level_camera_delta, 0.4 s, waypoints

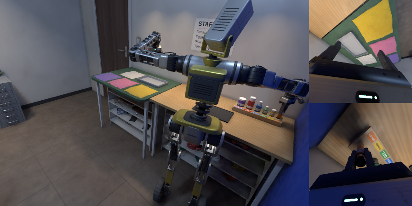R 1010 552 1016, 0 100 0, -92 0 -38, 24. L 13 307 1415, -2 95 31, -100 0 -8, 110. Base. Camera 1451, 3 47 88, 100 -6 0

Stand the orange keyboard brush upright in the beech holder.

R500510502500500500496 L500500500 B500500500
